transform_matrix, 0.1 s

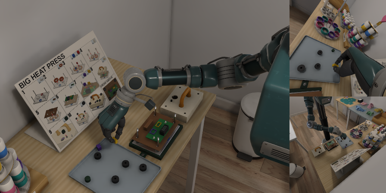R 548 -26 118, 2 -1 -100, 37 93 0, 0, tips 15 36 124, 17 55 125, 6 45 63, -10 42 56, -22 42 51. Base. Camera 73 631 1024, 35 -66 -66, -88 -47 -1
matrix: -0.930 0.367 0.018 0.548 0.367 0.930 -0.005 -0.026 -0.019 0.002 -1.000 0.118; gripper: 0.000; thumb: 0.015 0.036 0.124; index: 0.017 0.055 0.125; middle: 0.006 0.045 0.063; ring: -0.010 0.042 0.056; little: -0.022 0.042 0.051
base: 0.000 0.000 0.000

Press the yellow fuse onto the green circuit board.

matrix: -0.854 0.519 0.016 0.540 0.519 0.854 -0.007 -0.045 -0.018 0.002 -1.000 0.127; thumb: 0.016 0.046 0.121; index: 0.018 0.045 0.121; little: -0.021 0.041 0.052
